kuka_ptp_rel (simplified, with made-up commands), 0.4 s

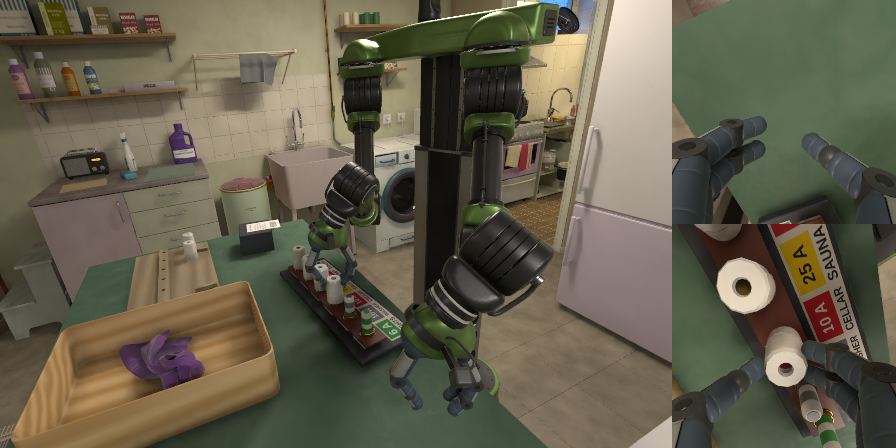R joints -45 26 99 -39 -108 -126, 493 103 99, -2 0 -100, -88 47 2, 29, tips 0 -24 145, 12 23 146, -12 23 146. L joints 33 34 90 39 -104 125, 599 472 113, 0 0 -100, 77 -63 0, 30, tips 0 24 145, 12 -23 147, -12 -23 147. Torso joints 593. Base. Camera 902 685 529, -55 -74 -38, -78 62 -7

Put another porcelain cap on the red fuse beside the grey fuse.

R: PTP_REL {A1 0.22, A2 0.90, A3 1.26, A4 -0.45, A5 -1.57, A6 -1.53}
R: GRIP(37.7)
R: SET_thumb({thumb_x 0.0, thumb_y -5.3, thumb_z 0.6})
R: SET_index({index_x 0.0, index_y 4.9, index_z 0.6})
R: SET_middle({middle_x 0.0, middle_y 4.8, middle_z 0.6})
L: PTP_REL {A1 0.02, A2 0.00, A3 -0.05, A4 0.01, A5 0.02, A6 -0.03}
